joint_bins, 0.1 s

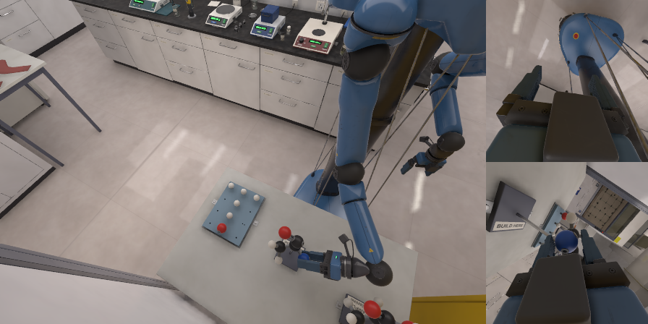R joints -13 23 62 -66 -106 -27, 532 -314 153, -11 -93 -36, 60 -35 72, 53. L joints -1 -60 135 0 -75 1, 82 216 63, 0 0 -100, 0 -100 0, 94. Torso joints 804. Base. Camera 678 -454 1002, -52 -12 -84, -12 99 -6

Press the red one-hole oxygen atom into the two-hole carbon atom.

128 129 127 128 128 129 143 129 128 128 128 128 127 255 128 128 128 128
